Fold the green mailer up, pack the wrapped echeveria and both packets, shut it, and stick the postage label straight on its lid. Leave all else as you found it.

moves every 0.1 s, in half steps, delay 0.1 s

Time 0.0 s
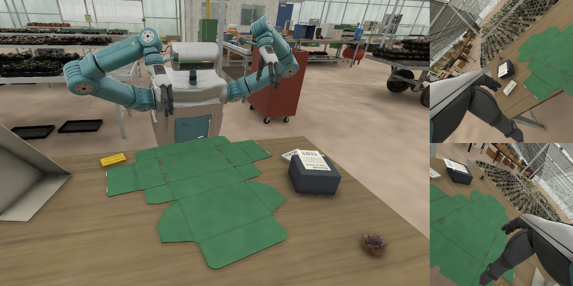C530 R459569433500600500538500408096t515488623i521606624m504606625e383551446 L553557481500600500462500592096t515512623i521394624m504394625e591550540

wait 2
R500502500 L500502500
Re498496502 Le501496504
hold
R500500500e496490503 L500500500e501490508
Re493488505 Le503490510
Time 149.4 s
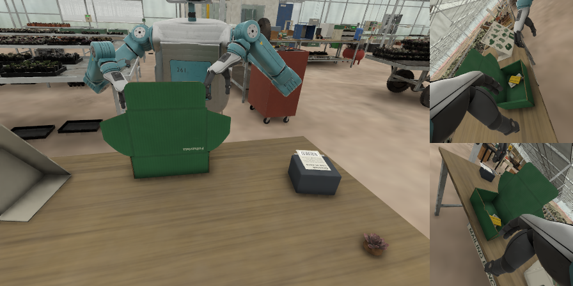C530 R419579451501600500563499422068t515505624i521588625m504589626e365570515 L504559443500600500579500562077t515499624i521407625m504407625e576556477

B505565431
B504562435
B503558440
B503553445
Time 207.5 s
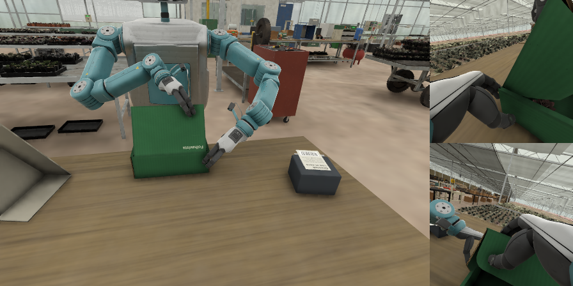C530 R481569422555580476517461409043t515519624i521577626m504577625e382569454 L498604407444582516537507593050t515486624i521421625m504421625e555552488

R494540531465500493500t498499500
R494542528465500493500
R495544526463500493500m500498500e477538541
R495546524463500493500t499500500e479534540
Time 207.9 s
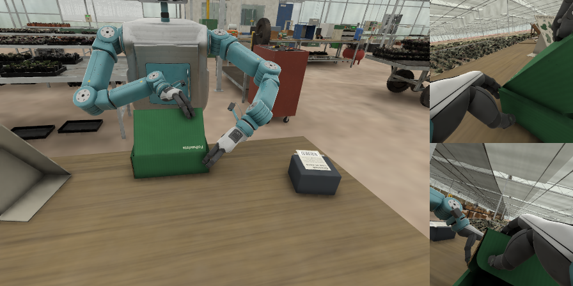C530 R480575428558570459515441420044t515518624i522577626m504577625e377578462 L498604407444582516537507593050t515486624i521421625m504421625e555552488

R495546522465500493500i499499500e483530538
R496540518470500494500
R498532512476500495500
R499520506486500498500
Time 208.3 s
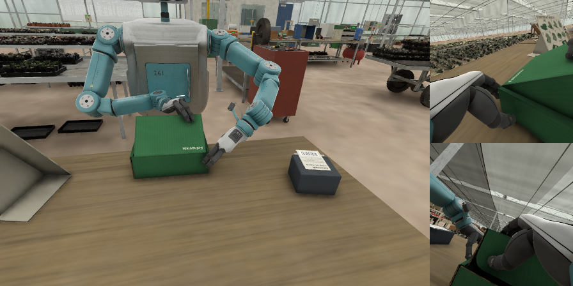C530 R479584433562553442511421440046t515516624i521577626m504577625e373585470 L498604407444582516537507593050t515486624i521421625m504421625e555551488

R500510502494498499500t499502500m501497500
Ri500499499
hold
R500500498t499503500m500497499
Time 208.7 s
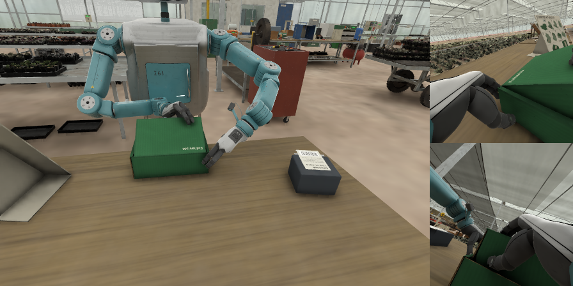C530 R479586434563549439510417445046t515516624i521577626m504577626e373586472 L498604407444582516537507593050t515486624i521421625m504421625e555552488

R500498498508502501500i501499500
R500498500518502504500m500497499
R500496500526502505500m500497499
R500496500530502506500t499504499
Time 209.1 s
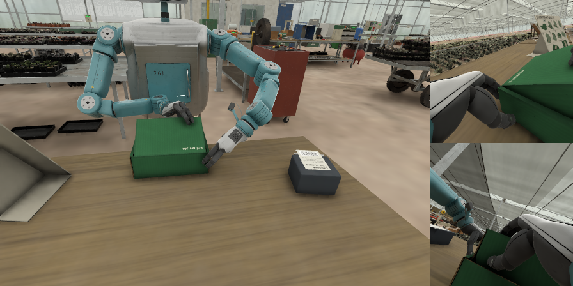C530 R479586434562553442511421440046t515516625i522576625m504577625e373586471 L498604407444582516537507593050t515486624i521421625m504421625e555552488

R500496502533502506500i499500500m500496499e508490485
R499500506533500506500t500505499
R499506508531500506500
R499516510530500506500t500501500m500495499
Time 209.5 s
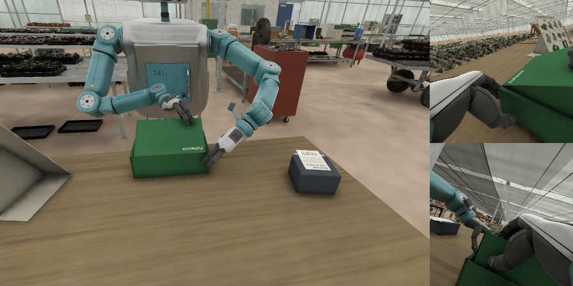C530 R478586435558568455513437423044t514518624i521576625m504577625e375584469 L498604407444582516537507593050t515486624i521421625m504421625e555551488

R498522512518500502500t500498500
R497526510m500495500e495504505
R497528506498500500500
R499526504494500499500
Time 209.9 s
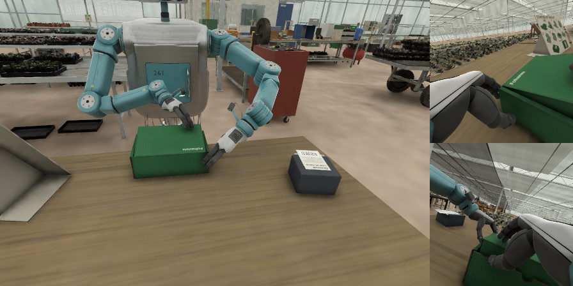C530 R478590437557574465515449415042t514518624i521576625m504576625e375584469 L498605407444582516537507593050t515486624i521421625m504421625e555552488

R499524504494500499500 L500500500
R499522504494500499500m499498499
R500520502494500499500m499499499
R500516502494500497500
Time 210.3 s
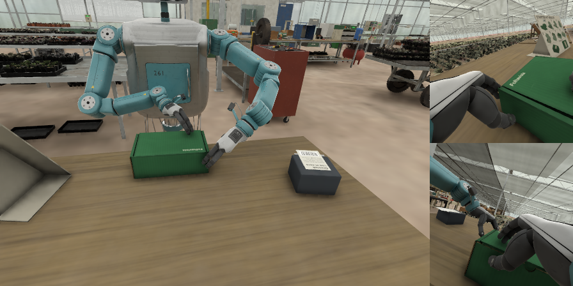C530 R478595438557572462514445418042t514518624i521576625m504574625e374586472 L498604407444582516537507593050t515486624i521421625m504421625e555552488

Rt501500501m499500500
R500506502500500500500m500499500
R500504500m500499500
hold
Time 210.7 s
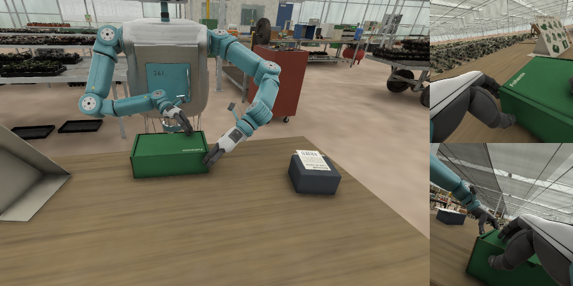C530 R478597438558571459514442420044t515517625i521576625m504576625e373587473 L498604407444582516537507593050t515486624i521421625m504421625e555552488

R500500498t500503499i500498500m500499500 L502498496t500497500i500503500m500503500
R500482498t500506499i500496500m500500501 L518488484t500495500i500505500m500505500
R499458496t500505500i500496500e505486480 L538476473498500500500i500505500
R491438491499494504500t500504500i500496500m500501500e494472465 L558464471492500499500t500496500i500505500m500504500
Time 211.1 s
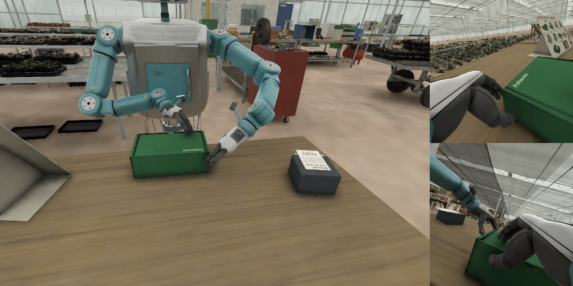C530 R478595438558571460514443419039t515521624i521573625m504576625e374587473 L501603405444582516537507593044t515483624i521424626m504424625e555551487

R482434486499488508500t500503500i500496500e477458457 L567458478482498498500t500498500i500502500m500501500
R469450476498480514500t500504500i500496500 L559464499472496496500t501490498i500507498m500503499
R458472466498474518500i500496500 L544472522466494496500t500501500i500501500m501500500
R452488464499470520500t500503500i500496500 L534478535464494495500t500493499i500505499m500503499
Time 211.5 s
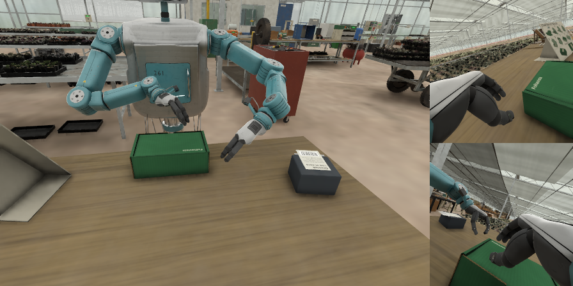C530 R473583434556575465527443422032t515525624i521568625m504577625e369579465 L513595402446584502535521591033t516476623i521430625m504427625e558549490

R452490464500470518500t500503500i500496500 L531480538464494495500t499503501i500497501m500500501
R454492464498470518500t500503500i500496500 L529482538464494497500
R454494462497472520500t500503500i500496500 L530480536464494497500
R452494462499472520500t500503500i500496500 L530480536464494497500i500499500
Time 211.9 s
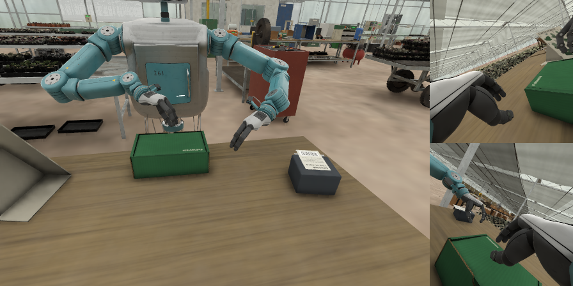C530 R463582427552582476551448432027t516529624i521564625m504577625e353563459 L520591409449583477532543584035t515478624i521428625m504428625e568551506

R452492464500470518500t499503500i500496500e453406486 L530482536464494495500
R454492466500470518500t499503500i500496500e463404487 L530484536464494495500
R456494466499472520500t500503500i500496500e475398487 L530484536464494497500
R458494466500474518500t500503500i500496500 L534486535466492498500
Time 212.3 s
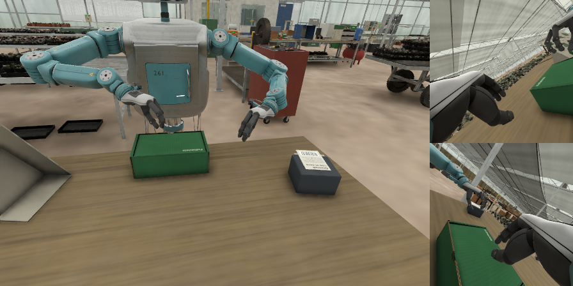C530 R452581420544589485571456445021t515532624i521559625m504577625e344545456 L527586415453575453530563571036t515479624i521428625m504427626e572555521

R460494469500474516500t500503500i500495500 L538488531468490496500
R465494473500478514500t500503500i500495500 L539492525474490497500e473554553
R471492474498484512500t500503500i500495500e519414492 L538498519482490498500e473548541
R476496479498488512500t500503500e510460497 L538500517486490498500e474540531
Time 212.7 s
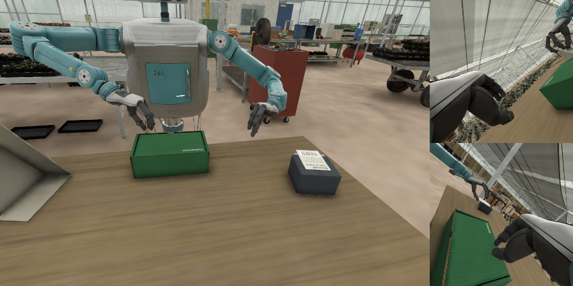C530 R444580414536593491584464459015t515536624i521554625m504577625e344522454 L535583421459564435527576559036t515479624i521428625m504427626e569565534

R480498483499488510500t500503500e498504502 L536500515486490498500e474536527
R476496483498482512500t500503500e490532503 L549504514488486498500e474534527
R465496475500476516500t500503500e492540501 L575510516492478499500e472534529
R461496471500474516500t500504500 L595516514494472499500e471532524
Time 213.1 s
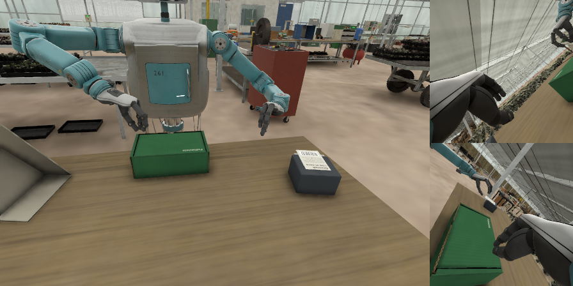C530 R438579410529596493590471469011t515539624i521551625m504577625e344520454 L545584424466559426523581554036t515479624i521428625m504427626e563573541

R467494474498478514500t500504500i500499500 L601520513496470499500
R476496483499484510500t500505498i500495498m500497499 L601520511500470500500
R489500493499492506500t500502500i500498500m500498500 L601520511500468498500
Rt500502500m500495501 L594520508500470498500
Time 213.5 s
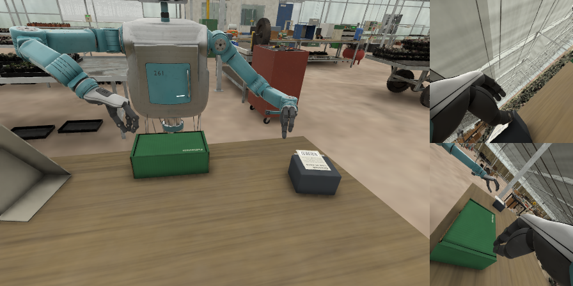C530 R432578405521598497596479482007t515541624i521551626m504576625e344524453 L567587426483557420511582556036t515479624i521428625m504427626e558578545

R500500498m500496501 L580516506500476500500
Rm500495500 L556510505500484500500
Rm500494499 L526506503e504496501
Rm500494499 L506502501500496500500e506494503
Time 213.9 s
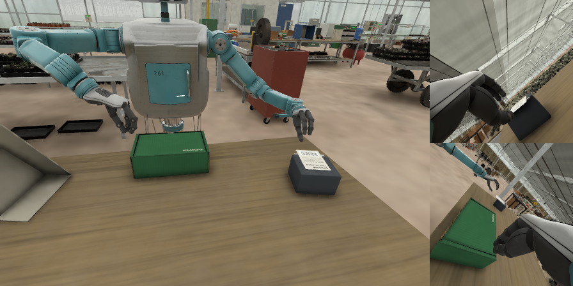C530 R432578405520598496596479483005t515541625i521552626m504571625e344524453 L582590428496557418503582557036t515479624i521428625m504427626e556580544

Rm500495500 Le502498502
Rm500496500
Rm500496500
Rm500495500 L499508496498500500500
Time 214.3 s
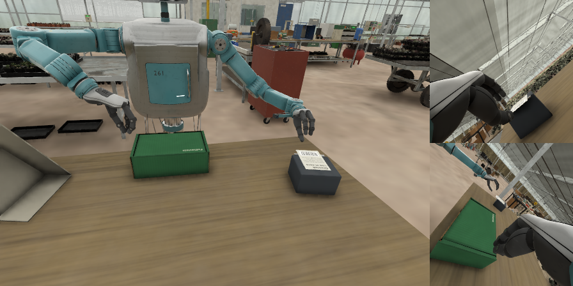C530 R432578405520598496596479483002t515541625i521552626m504564625e344524453 L583590428497557418502582557036t515479624i521428625m504427626e557580544

Rm500496500 L500524486490500501500
Rm500495500 L498536471486500500500
Rm500495500 L496534455490500501500
Rm500495500 L496524449494500501500
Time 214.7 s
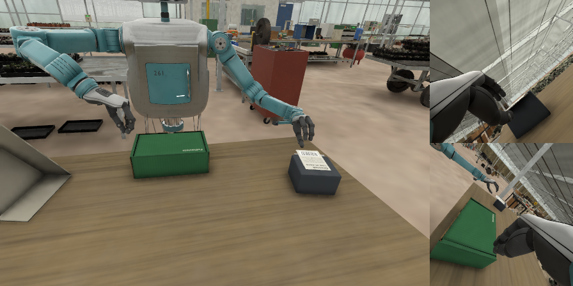C530 R432578405520598496596479483000t515541625i521552626m504559625e344524453 L582596423496551414502586551036t515479624i521428625m504427626e551585538

Rm500495500 L498512455498500500500
Rm500495500 L498504466
Rt501504499i500497499m500499500 L499500474
Rt501506498i500496498 L500500482
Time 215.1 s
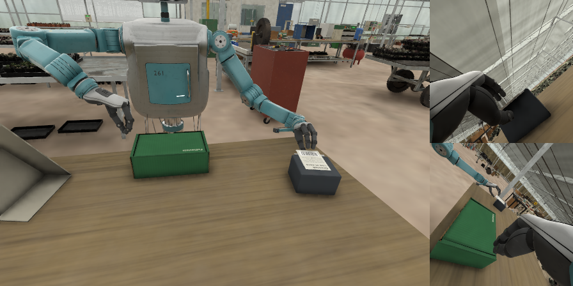C530 R432578405520598496596479483000t515541625i521552626m504553625e344524453 L582598415496550413502587550036t515479624i521428625m504427626e549586527

L499500492
hold
hold
hold
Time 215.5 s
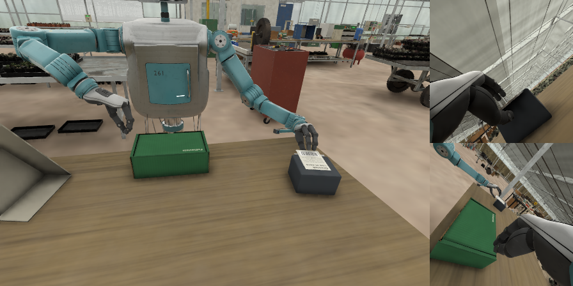C530 R432578405520598496596479483000t515543624i521552626m504554625e344524453 L582598413496550414502587550036t515479624i521428625m504427626e548586525

Lt500495500i500505500m500506500
hold
Lt500495500m500506500
Lt500496500i500505500m500506500
Lt500496500i500505500m500506500
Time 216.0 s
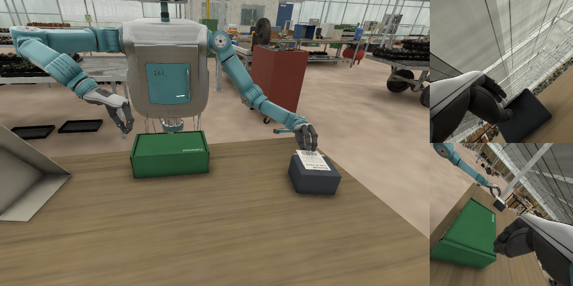C530 R432578405520598496596479483000t515543624i521552626m504554625e344524453 L582598413496550414502587550026t515474624i521432625m504433626e548586525

Lt500496500i500505500m500506500
Lt500496500i500505500m500506500
Ri500496499 Lt500496500i500505500m500506500
Rt500503498m500499499 Lt500496500i500505500m500506499
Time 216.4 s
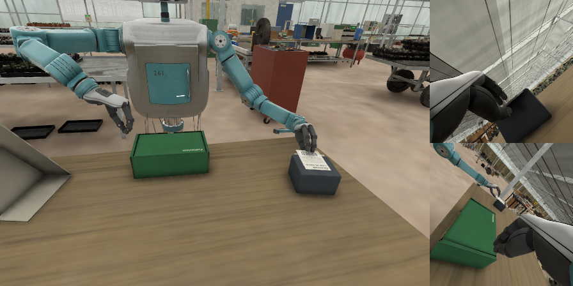C530 R432578405520598496596479483000t515543624i521552626m504554625e344524453 L582598413496550414502587550016t515470624i521438625m504440626e548586525

Lt500496500i500505500m500506499
Lt500496500i500505500m500506500
Ri499497499 Lt500495500i500505500m500504500
Lt500495500i500506500m500499500
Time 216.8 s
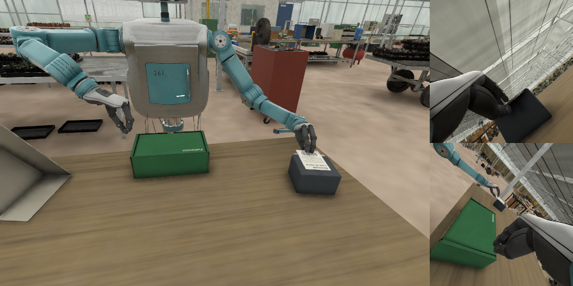C530 R432578405520598496596479483000t514542624i522552626m504553624e344524453 L582598413496550413502587550005t515465624i521444626m504447626e549586525

Lt500494500
Lt500493498i500504498m500505498
Lt501487495i499509496m501509497
Lt502480491i499513493m501510496
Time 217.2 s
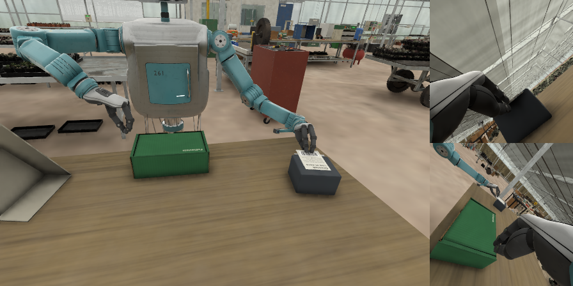C530 R432578405520598496596479483000t514542624i521552626m504553624e344524453 L582598413496550413502587550002t515464625i521447626m504446626e548586525

Lt502481492
Lt501483493
R500500500 Lt501484494
hold
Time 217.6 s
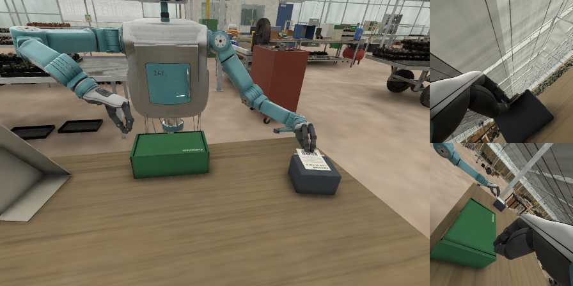C530 R432578405520598496596479483000t514542624i521552626m504553624e344524453 L582597413497549413502587549000t516460624i522449625m505448626e548586525

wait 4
Rt501504499
hold
hold
L500498500
L500490500
L500478500
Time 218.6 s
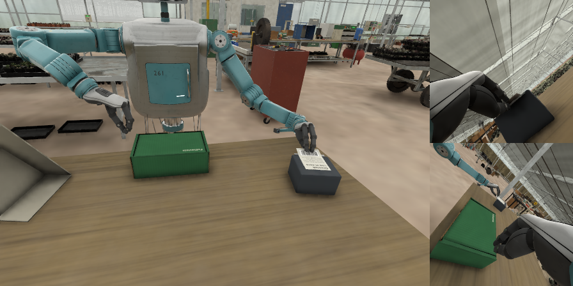C530 R432578405520598496596479483000t514543624i521552626m504553624e344524453 L582596413497550413502587550000t516460624i522449625m505449625e549586525

L500466500
L499448504e529480524
L499434506
L499426504
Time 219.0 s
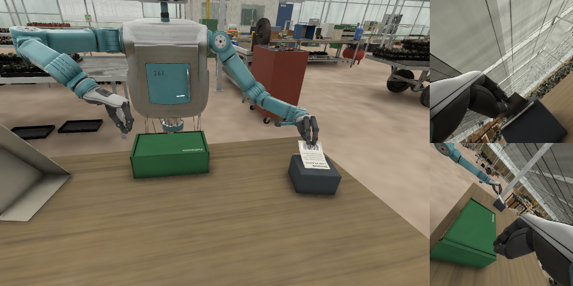C530 R432578405520598496596479483000t514543624i521552626m504553624e344524453 L582588413497550414502586550000t516460624i522449624m505449625e552584528

L499428504
L499438504
L500452502
L500472502
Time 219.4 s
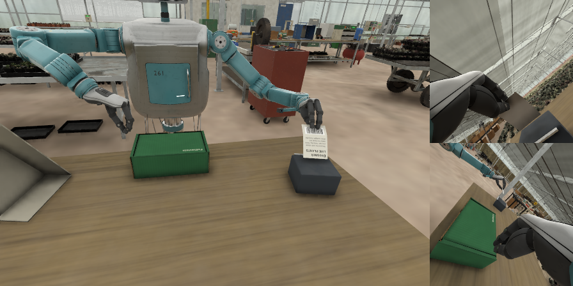C530 R432578405520598496596479483000t514543624i521552626m504553624e344524453 L582574414497550414502586550000t516460624i522449624m505449625e560577533

hold
hold
Lt502485494i498510496m500508496
L496500498
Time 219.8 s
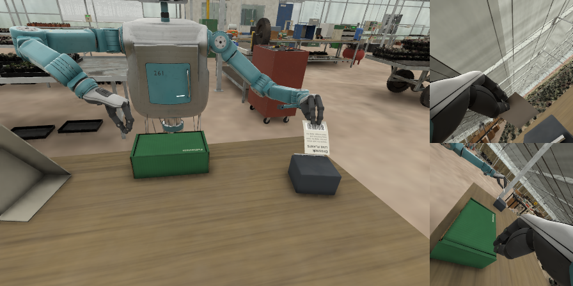C530 R432578405520598496596479483000t514543624i521552626m504553624e344524453 L582572414496550414502586550000t516460624i522449624m505449625e562575534

L476496495500504500500
L450492494500510500500
L425490490502514500500e511486507
L407488488502518500500e516480504
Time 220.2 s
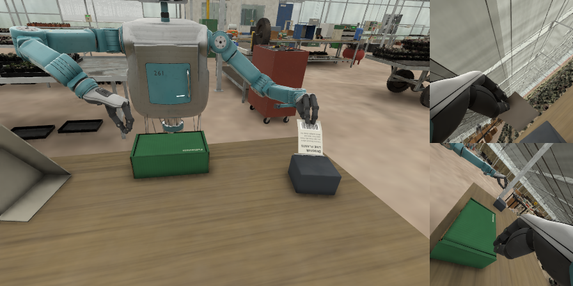C530 R432578405520598496596479483000t514543624i521552626m504553624e344524453 L574570413492550414504586550000t516460624i522449625m504450625e562575534

L401488487502518498500
L399486487502518498500
L399486487502518500500
Ri500497499 L399486487502520500500
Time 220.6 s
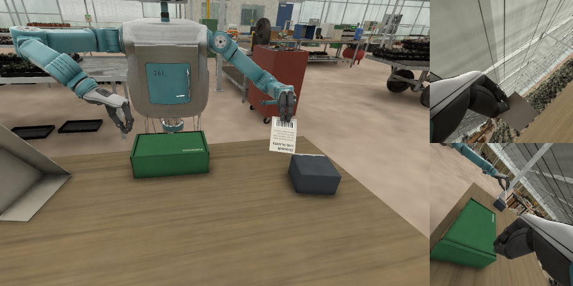C530 R432578405520598496596479483000t514543624i521552626m504553624e344524453 L556568411484552416511586551000t516460624i522449625m504450625e565570534

L399486487502518500500
L399486489502516500500
L398488493502510500500
L397492499e519454462
